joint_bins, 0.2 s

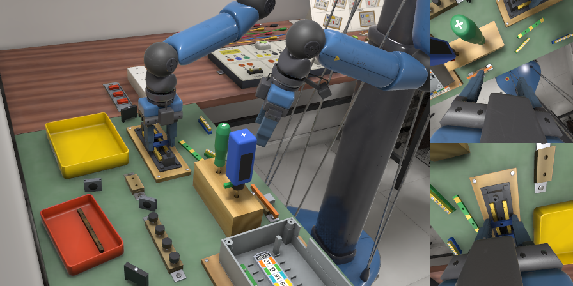R joints -27 28 55 0 -82 -71, 534 18 44, 0 0 -100, 99 14 0, 45. L joints -5 -21 131 5 -97 -21, 341 173 157, 21 -11 -97, -45 -89 0, 74. Torso joints 787. Base. Camera 738 907 684, -30 -76 -57, -95 31 8

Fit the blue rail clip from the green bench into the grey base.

128 129 123 128 132 128 97 128 128 128 128 128 128 202 128 128 128 128
